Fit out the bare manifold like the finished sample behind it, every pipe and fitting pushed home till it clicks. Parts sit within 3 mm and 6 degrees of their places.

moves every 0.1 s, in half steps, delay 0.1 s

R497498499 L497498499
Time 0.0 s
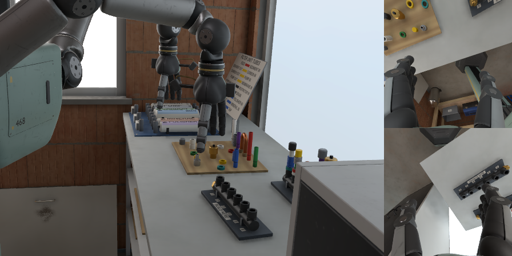C515 R511572499501600500524500597126t500425645i523574647m500574647r477574647e444494460 L481575606499600500477499403126t500576645i523426647m500426647r477426647e412489634

R497494499 L497492499
R495482497e501484504 L497480499e504482499
R495464497e503468501 L497464497e504466501
R497450497e501458504 L495452497e504456499
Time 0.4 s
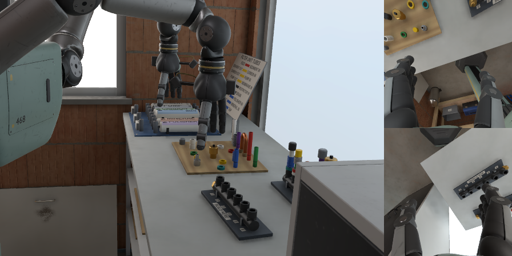C515 R511568499500600500524500597126t500425645i523574647m500574647r477574647e443490460 L481570606499600499477499403126t500576645i523426647m500426647r477426647e412485634

R497448497e499458509 L495448497e503454497
R497450499e499458509 L497448499e503454495
R497456499e502462506 L497456499e504458499
R496460499e504464505 L497460499e506460500
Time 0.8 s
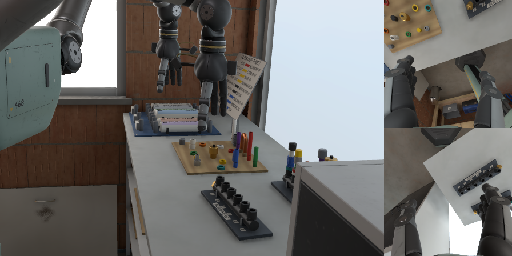C515 R511557499501600500524500597126t500425645i523574647m500574647r477574647e443481461 L480560606499600499477499403126t500576645i523426647m500426647r477426647e411475633

R497462499e503462503 L497460499e506460500
R497470499e506466498 L497470499e508464504
L497486497
hold
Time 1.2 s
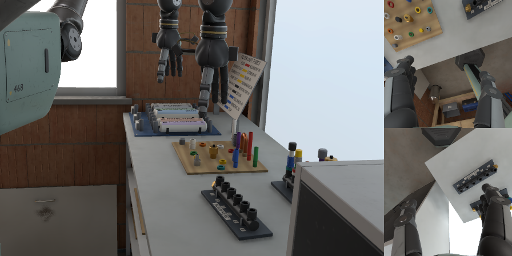C515 R511551499501600500524500597126t500425645i523574647m500574647r477574647e444474460 L480554606499600499477499403126t500576645i523426647m500426647r477426647e412468634

L497498499
hold
R495496497
B500501500
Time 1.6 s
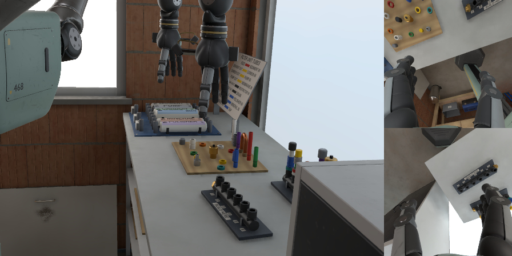C515 R511551499500600500524500597126t500425645i523574647m500574647r477574647e444474460 L481554606499600499477499403126t500576645i523426647m500426647r477426647e412468634

B500508501
B500520503
B500533504
B499542506
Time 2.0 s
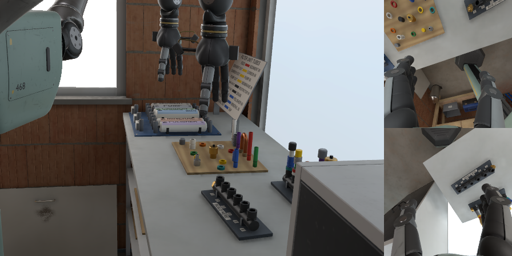C515 R513551506501600501523499597126t500425645i523574647m500574647r477574647e446474468 L481553612499600500477500403126t500576645i523426647m500426647r477426647e413468642

B499547507
B499545507
B499539505
B499528503
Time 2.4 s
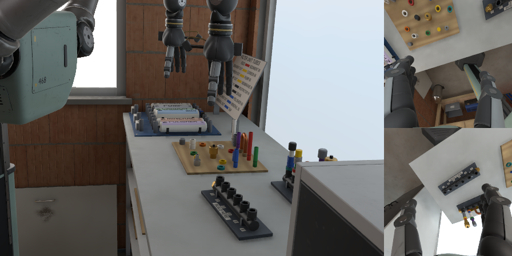C515 R517551529500600499521501598126t500425645i523574647m500574647r477574647e450474485 L484555635499600499479499402126t500576645i523426647m500426647r477426647e414468658

B500515502
hold
hold
hold
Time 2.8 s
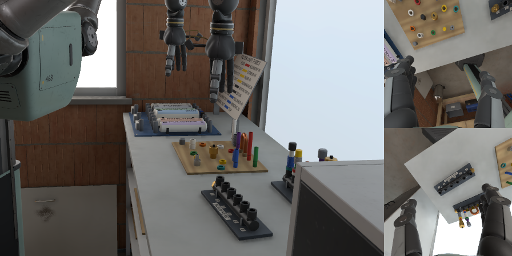C515 R518551533500600500521500598126t500425645i523574647m500574647r477574647e452474491 L484554638499600500479499402126t500576645i523426647m500426647r477426647e415468665

hold
hold
hold
hold
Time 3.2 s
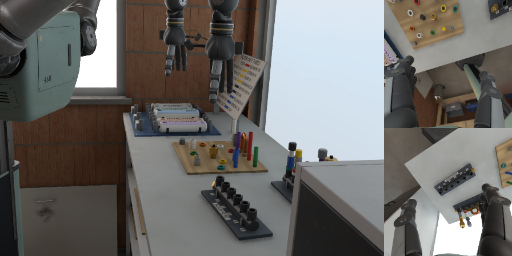C515 R518551534500600500521500598126t500425645i523574647m500574647r477574647e452474493 L484554640499600499480499402126t500576645i523426647m500426647r477426647e414468665

hold
hold
hold
Li500498499r500498499
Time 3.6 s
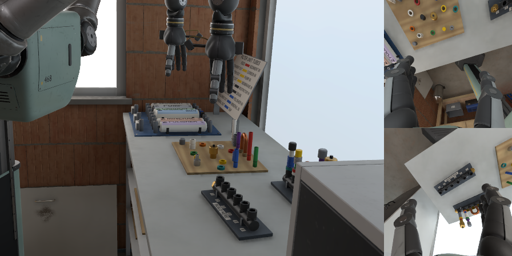C515 R518551533500600500521500598126t500425645i523574647m500574647r477574647e452474492 L484554639499600500479499402126t500576645i523426647m500426647r477426647e415468665

Li500490495r500490495
Li500486493r500486493
Li500480489r500480489
Li500485491r500485491
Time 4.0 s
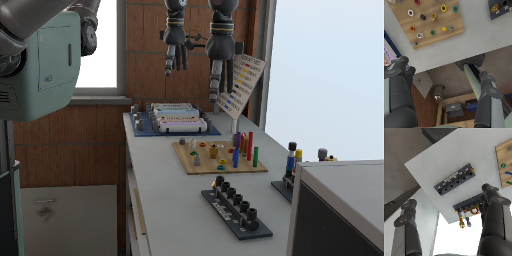C515 R518551534500600500521500598126t500425645i523574647m500574647r477574647e452474493 L484554639499600499480499402126t500576645i523412640m500426647r477412640e415468665

Li500487491r500487491
Li500491493r500491493
hold
hold
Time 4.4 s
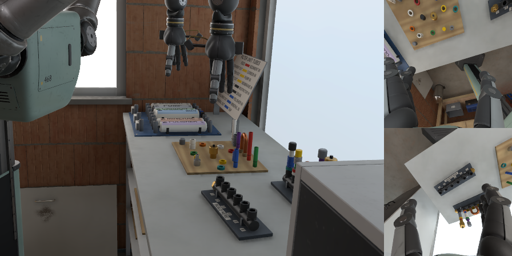C515 R518551534500600500521500598126t500425645i523574647m500574647r477574647e452474493 L484554639499600499479499402126t500576645i523399630m500426647r477399630e415468665

hold
L497498499500496500500
L500500500500492500500
L502500499499488498500
L503500501499484498500
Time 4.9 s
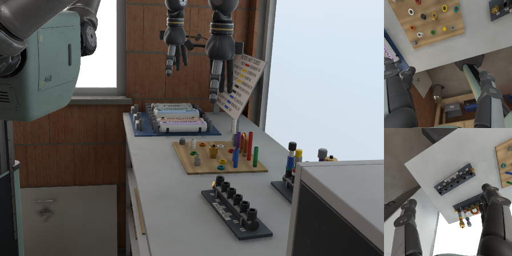C515 R518551533500600500521500598126t500425645i523574647m500574647r477574647e452474493 L485554639499600499484499401126t500576645i523399630m500426647r477399630e415469666

L503502503499478498500e507496496
L505504503499474498500
L506502504499468498500
L508504506499464498500e509500497
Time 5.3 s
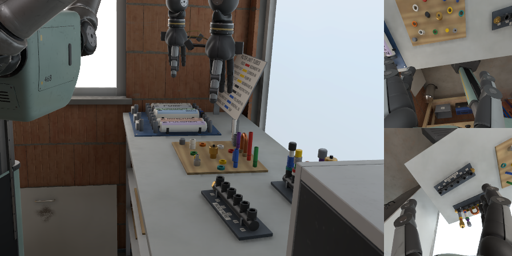C515 R518551534500600500521500598126t500425645i523574647m500574647r477574647e452474492 L486555640500600499501499400126t500576645i523399630m500426647r477399630e415469666

L511506507499460498500e510496492
L511504507499456498500e511498496
L511506509499452498500e511500501
L513508508499448496500e511502501
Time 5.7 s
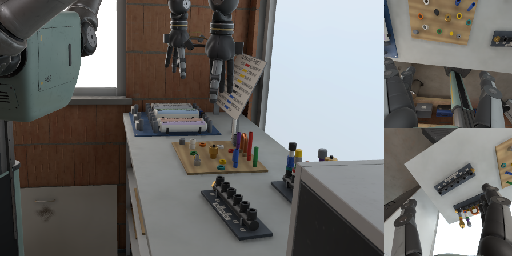C515 R518551533500600500521500598126t500425645i523574647m500574647r477574647e452474493 L489557642502600499533498406126t500576645i523399630m500426647r477399630e417468665

L514508510499444496500e510502499
L515508512497440497500e512502498
L517508513497440497500e513502500
L518508515497436497500e513502500
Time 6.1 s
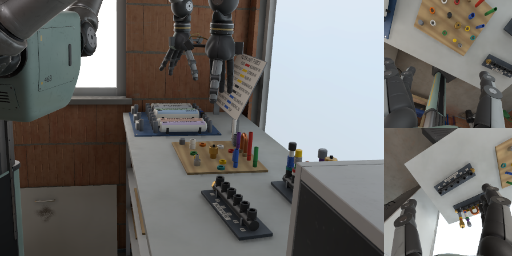C515 R518551534500600500521500598126t500425645i523574647m500574647r477574647e452474493 L493559645504600498570496428126t500576645i523399630m500426647r477399630e418469665

L516510516497434497500e513502500
L516510516496432495500e512500498
L516510518496428495500e512502498
L517510520496428495500e513502500
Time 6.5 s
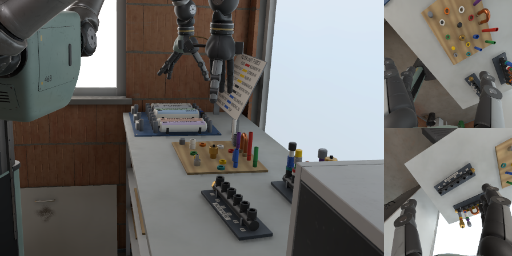C515 R518551534500600500521500598126t500425645i523574647m500574647r477574647e452474492 L498562649507600499596493472126t500576645i523399630m500426647r477399630e420469665

L517510520494428496500e513502500
L518510522494428496500e515502499
L516510522494426496500e513504500
L516510522494428494500e513504500
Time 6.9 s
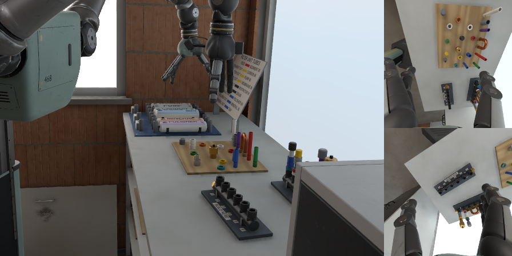C515 R518551534500600500521500598126t500425645i523574647m500574647r477574647e452474492 L502564654510599500596490527126t500576645i523399630m500426647r477399630e422469665

L514510525494428494500e513502500
L514510525494428494500e513502500
L514510523494430494500e513504500
L512510523494432494500e512504498
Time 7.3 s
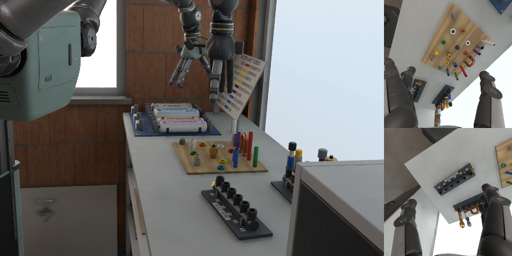C515 R518551534500600500521500598126t500425645i523574647m500574647r477574647e452474492 L506567660514599502567489573126t500576645i523399630m500426647r477399630e424470665

L512508523493432492500e512502498
L512506523493438492500e511502501
L508508525493438492500e513504500
L508508523493442492500e513504500
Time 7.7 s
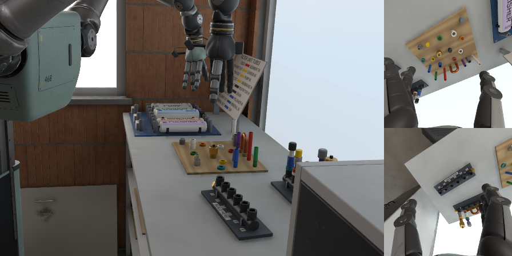C515 R518551534500600500521500598126t500425645i523574647m500574647r477574647e452474492 L510570665517598505523491597126t500576645i523399630m500426647r477399630e425470665

L507506521494446494500e512504498
L508506518492448494500e513504500
L506504519493450492500e511504501
L506502517496456493500e508502499
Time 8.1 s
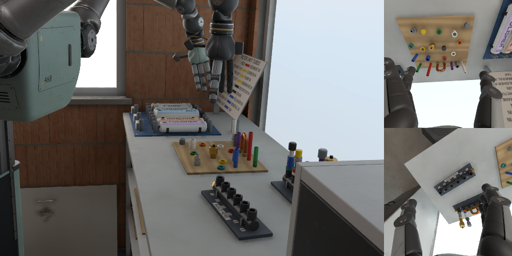C515 R518551534500600500521500598126t500425645i523574647m500574647r477574647e452474492 L512572670519598507482497598126t500576645i523399630m500426647r477399630e427471665

L503502516494460494500e510504499
L502502514494466494500e508502499
L502502514496470495500e509502501
L501502510496474495500e511504501
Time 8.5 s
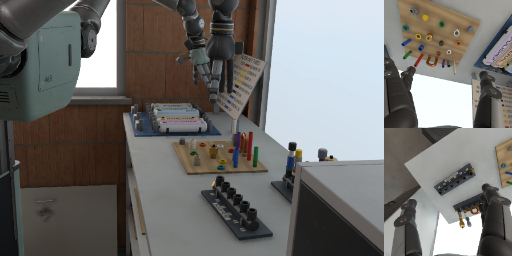C515 R518551534500600500521500598126t500425645i523574647m500574647r477574647e452474492 L513573674521597509457501590126t500576645i523399630m500426647r477399630e427471665

L501502508497480497500e508504499
L500500506499484496500e508504499
L499498503499488498500
L498498501499494498500
